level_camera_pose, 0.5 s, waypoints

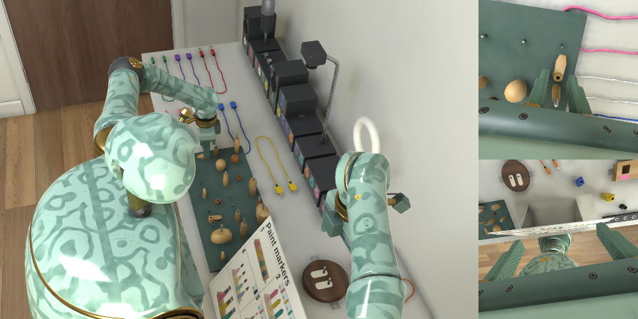R 224 866 597, 0 100 0, 34 0 -94, 110. L -61 1277 1260, 0 100 0, -16 0 99, 27. Base. Camera 1322, 3 72 69, 100 -4 0
R556717399500600500534500406110 L485819565500600500484500599027 B500500500

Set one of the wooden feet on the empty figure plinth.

L485824565
